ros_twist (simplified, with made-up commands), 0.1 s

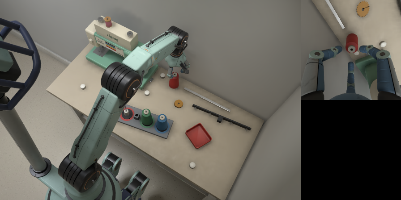R 592 -25 135, 4 -1 -100, -54 84 -3, 51, tips 0 -34 147, 29 17 147, -29 17 146. Base. Camera -53 -358 1230, 36 28 -89, 56 -83 -3

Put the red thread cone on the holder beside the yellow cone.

twist: {linear: {x: -0.004, y: 0.003, z: -0.041}, angular: {x: 0.00, y: 0.00, z: 0.00}}
gripper: {position: 0.052}
thumb: {thumb_x: 0.000, thumb_y: 0.000, thumb_z: 0.000}
index: {index_x: 0.000, index_y: 0.000, index_z: 0.000}
middle: {middle_x: 0.000, middle_y: 0.000, middle_z: 0.000}
cmd_vel: {linear: {x: 0.000, y: 0.000}, angular: {z: 0.00}}
